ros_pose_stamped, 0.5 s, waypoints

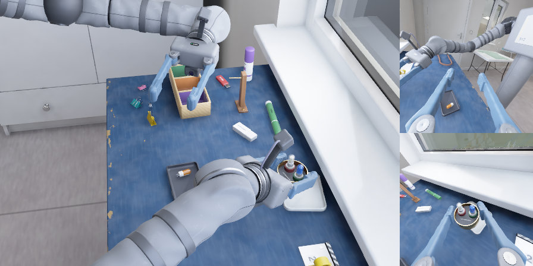R 775 -36 73, 70 52 -49, 59 -80 -2, 56. L 559 103 181, -45 -88 -11, -89 45 5, 62. Camera 488 -600 713, 13 73 -67, 98 -17 0
right_pose: {position: {x: 0.7749, y: -0.0357, z: 0.0735}, orientation: {x: -0.821, y: -0.266, z: -0.477, w: 0.165}}
right_gripper: {position: 0.0556}
left_pose: {position: {x: 0.5593, y: 0.1030, z: 0.1813}, orientation: {x: 0.403, y: -0.626, z: 0.334, w: 0.578}}
left_gripper: {position: 0.0622}

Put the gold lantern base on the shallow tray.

right_pose: {position: {x: 0.7939, y: -0.0364, z: 0.0529}, orientation: {x: -0.832, y: -0.236, z: -0.482, w: 0.140}}
right_gripper: {position: 0.0460}
left_pose: {position: {x: 0.5593, y: 0.1031, z: 0.1812}, orientation: {x: 0.403, y: -0.626, z: 0.334, w: 0.578}}
